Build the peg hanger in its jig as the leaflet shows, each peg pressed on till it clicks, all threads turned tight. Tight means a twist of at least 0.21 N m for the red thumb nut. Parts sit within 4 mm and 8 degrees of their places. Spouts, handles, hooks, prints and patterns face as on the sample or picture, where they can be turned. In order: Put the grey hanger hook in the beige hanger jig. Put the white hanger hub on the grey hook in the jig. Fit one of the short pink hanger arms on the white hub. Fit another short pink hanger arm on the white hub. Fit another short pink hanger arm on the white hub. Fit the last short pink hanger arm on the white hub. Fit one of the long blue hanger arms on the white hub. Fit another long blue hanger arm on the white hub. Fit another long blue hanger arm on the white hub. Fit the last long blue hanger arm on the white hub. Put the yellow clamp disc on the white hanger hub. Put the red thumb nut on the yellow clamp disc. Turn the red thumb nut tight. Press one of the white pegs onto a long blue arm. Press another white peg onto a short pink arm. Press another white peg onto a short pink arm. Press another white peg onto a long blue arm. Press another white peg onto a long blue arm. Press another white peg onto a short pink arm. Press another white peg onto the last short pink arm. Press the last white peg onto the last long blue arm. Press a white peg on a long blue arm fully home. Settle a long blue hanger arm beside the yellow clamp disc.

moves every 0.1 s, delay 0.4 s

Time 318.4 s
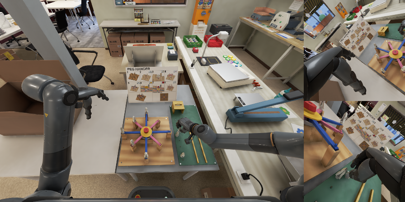C549 R546674342493599515459483590013t517532623i525561625m506561624r487540567e615572275 L437602333500600500466500406096t517513622i529394623m506393625r482393621e419619251 E500549

Rt502519494i499493497m500490496r500500499
Rt505535483i499485492m500482491r500500497
R500498500t506539478i499482490m500479488
R499490500t505537478m500478487r500500497
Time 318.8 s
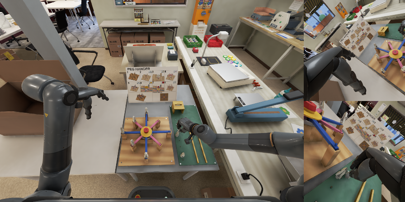C549 R546675342493599515459483590007t517534624i524555625m506560625r487540567e615573275 L437602333500600500466500406096t517513622i529394623m506393625r482393621e419619251 E500549

R496479501t505536479r500500497
R486469503501505501500m500477487r500500497
R475463506501512501500r500500497
R460460509500521501500t506538477i499483491m500476486r500500497e484491528
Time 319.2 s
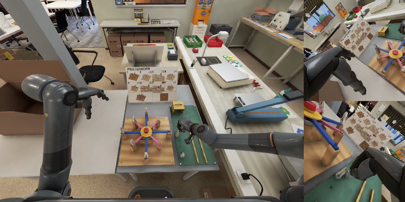C549 R546675342493599515459483590000t517540622i524551623m506559625r487540564e615572274 L437602333500600500466500406096t517513622i529394623m506393625r482393621e419619251 E500549

R450461511500527500500t507539476m500475485e472501538
R446465511500529500500t507540475i499482490m500474484r500501497e461513541
R446469511501527500500e453519540
R452476509501522500500e454518533
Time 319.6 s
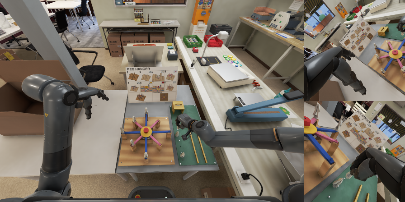C549 R540662344493598517467482593000t517540622i524550623m506559625r487540561e615566278 L436602333500600500466500406096t517513622i529394623m506393625r482393621e419619252 E500549

R461485508501515500500r500501499e458514525
R473497505501508500500e470513514
R485506503e482511506
R494509501500501500500e491507502
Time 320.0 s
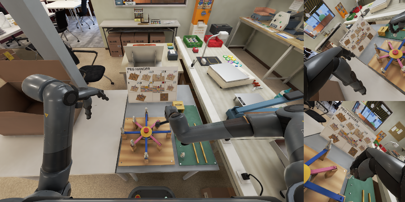C549 R520647348499598519506482598000t517540622i524550623m506559625r487541557e600569293 L437602333500600500466500406096t517513622i529394623m506393625r482393621e419619251 E500549

R498507501
R500504500
hold
R500500500
